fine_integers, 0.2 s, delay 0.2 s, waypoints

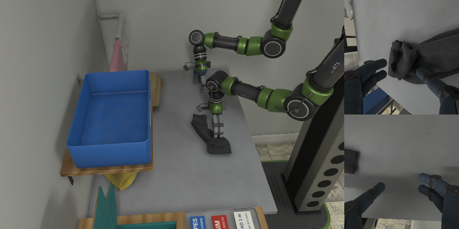R 433 -300 91, 0 0 -100, 17 -99 0, 60, tips 0 -39 145, 12 38 147, -12 37 146. L 395 9 60, 0 61 -79, 0 -79 -61, 53, tips 0 35 146, 12 -34 147, -12 -34 147. Base. Camera 599 876 1001, -1 -73 -68, -100 4 -3
43326,-29979,9138,-31286,-2690,-13,5954,0,-3877,14519,1152,3826,14683,-1152,3747,14631,39462,948,6003,-24806,12,-13,5271,0,3547,14562,1152,-3437,14666,-1151,-3431,14685,0,0,0

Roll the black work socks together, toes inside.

43338,-29946,9152,-31305,-2605,-54,5994,0,-3900,14505,1152,3831,14609,-1151,3785,14635,39448,2224,6820,-26993,-14,-59,5976,0,3953,14562,1151,-3709,14667,-1152,-3834,14685,-1,25,0
